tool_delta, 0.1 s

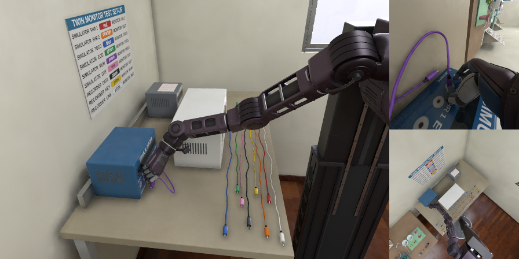R -198 610 747, -72 67 19, -7 19 -98, 10, tips 16 23 91, 15 54 92, 6 38 53, -8 36 47, -18 35 43. Base. Camera 666, -2 49 87, 100 4 0

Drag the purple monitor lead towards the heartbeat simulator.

R490495477500500500499t499501499i499502500m500499505r500499506l500499503 B500500500
